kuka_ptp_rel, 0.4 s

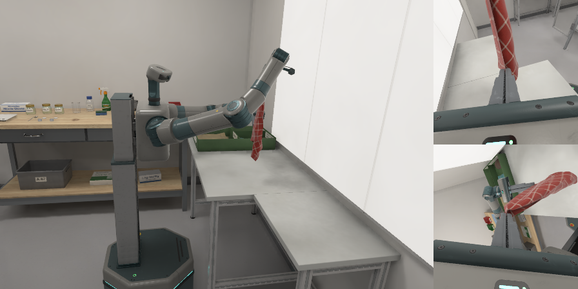R joints 113 38 -66 70 134 -90 84, 625 -147 1348, 5 80 -59, -50 -49 -71, 2. L joints 82 29 -64 81 127 -71 -53, 652 -16 1074, -17 -86 -48, -98 20 0, 2. Torso joints 611. Base. Camera 43 -1658 1536, 21 93 -31, 98 -21 4

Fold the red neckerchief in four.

R: PTP_REL {A1 1.15, A2 -1.98, A3 0.21, A4 -2.36, A5 -3.51, A6 -5.72, A7 -13.74}
R: GRIP(0.0)
L: PTP_REL {A1 4.84, A2 3.00, A3 -1.73, A4 2.58, A5 -2.96, A6 -2.92, A7 5.75}
L: GRIP(0.0)
